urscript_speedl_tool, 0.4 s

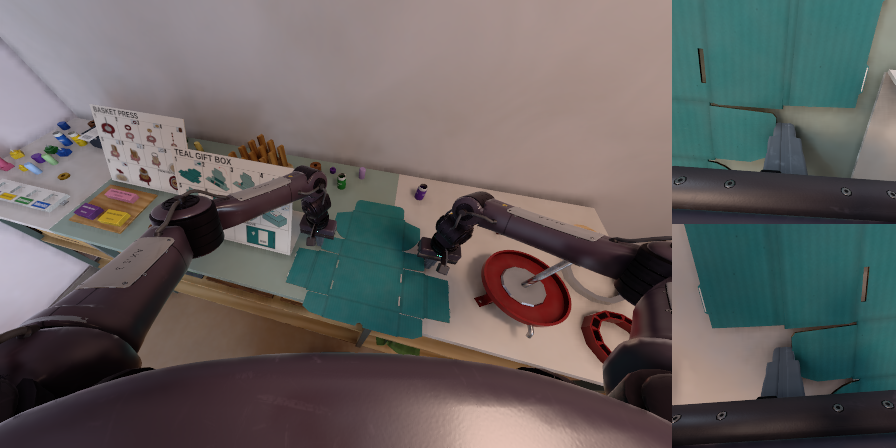R 304 685 322, 0 100 0, -97 0 24, 0. L -57 686 409, -1 100 -1, -97 0 25, 0. Base. Head 0 54. Camera 700, 0 81 58, 100 0 0

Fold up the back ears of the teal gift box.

speedl(in_tool([0.001, 0.028, -0.044, -0.28, 0.01, 0.00]), a=5) # right
rq_move(255) # right
speedl(in_tool([0.002, -0.028, -0.045, 0.27, 0.00, -0.01]), a=5) # left
rq_move(255) # left
set_base([0.000, 0.000, 0.000])
set_head([0.00, 0.00])
